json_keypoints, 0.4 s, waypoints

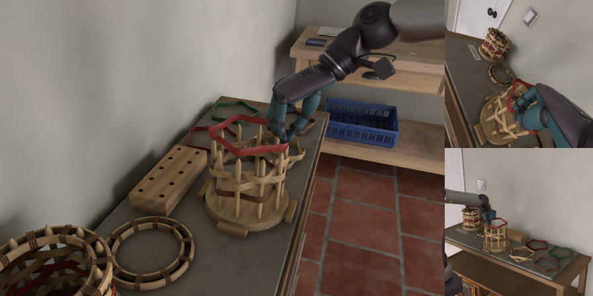R 487 45 199, 11 2 -99, 86 50 10, 0, tips 15 43 124, 22 54 125, 6 53 125, -10 43 56, -22 42 51. Base. Camera 390 637 525, 31 -80 -52, -93 -36 1
{"arm": {"points": [474.0, 42.8, 317.9, 478.7, 40.1, 197.6, 495.8, 50.1, 199.7], "thumb": [14.7, 42.5, 123.9], "index": [22.3, 53.9, 125.0], "middle": [5.6, 53.4, 125.3], "ring": [-10.1, 43.3, 55.7], "little": [-21.9, 41.6, 51.1]}, "base": [0.0, 0.0, 0.000]}

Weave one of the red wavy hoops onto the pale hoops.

{"arm": {"points": [471.9, 43.9, 311.4, 479.1, 38.6, 191.3, 496.2, 48.7, 193.5], "thumb": [18.7, 79.5, 102.9], "index": [18.9, 34.5, 115.0], "middle": [4.7, 33.6, 112.5], "ring": [-10.3, 43.7, 55.5], "little": [-21.1, 40.7, 52.0]}, "base": [0.1, 0.0, 0.000]}
